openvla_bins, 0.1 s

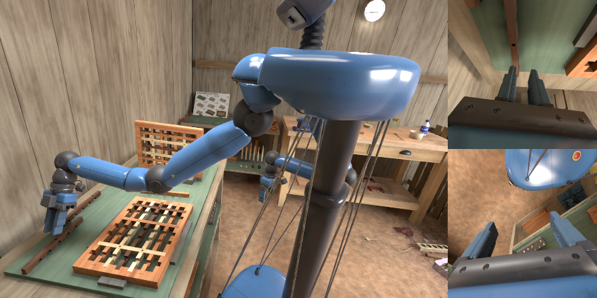R 228 251 1183, -6 92 38, -62 27 -74, 94. L -557 263 719, -15 98 -9, 96 13 -25, 24. Base. Camera 1472, 6 -92 -38

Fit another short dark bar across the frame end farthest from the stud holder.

128 128 128 128 128 128 255 125 129 129 128 122 127 65 128 128 128
